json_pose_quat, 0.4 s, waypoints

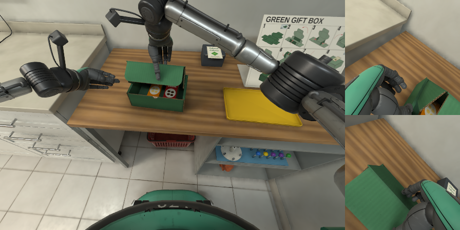R 539 52 176, -19 -2 -98, 98 7 -19, 86, tips 15 -2 126, 21 98 126, 4 100 126, -13 96 122, -28 97 106. L 531 226 139, 39 -72 -58, -73 -62 29, 32, tips 16 -23 124, 21 -70 125, 4 -70 125, -13 -70 121, -28 -72 109. Base. Head 0 49. Camera 123 0 480, 57 0 -82, 0 -100 0
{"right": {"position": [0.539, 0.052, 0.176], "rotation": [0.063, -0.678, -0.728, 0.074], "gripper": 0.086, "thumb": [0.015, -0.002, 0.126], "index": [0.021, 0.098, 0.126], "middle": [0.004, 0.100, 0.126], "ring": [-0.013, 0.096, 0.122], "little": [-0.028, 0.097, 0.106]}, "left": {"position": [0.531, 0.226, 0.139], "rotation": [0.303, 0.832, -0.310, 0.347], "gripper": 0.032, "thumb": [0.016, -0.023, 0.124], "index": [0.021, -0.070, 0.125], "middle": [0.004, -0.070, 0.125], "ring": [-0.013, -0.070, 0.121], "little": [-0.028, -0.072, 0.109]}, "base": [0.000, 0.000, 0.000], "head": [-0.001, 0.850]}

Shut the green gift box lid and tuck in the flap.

{"right": {"position": [0.538, 0.051, 0.170], "rotation": [0.046, -0.678, -0.732, 0.052], "gripper": 0.081, "thumb": [0.014, 0.000, 0.126], "index": [0.021, 0.097, 0.126]}, "left": {"position": [0.582, 0.202, 0.113], "rotation": [0.277, 0.818, -0.410, 0.294], "thumb": [0.015, -0.023, 0.124], "index": [0.021, -0.072, 0.125], "middle": [0.004, -0.071, 0.125], "little": [-0.028, -0.073, 0.109]}, "base": [0.000, 0.001, 0.000]}
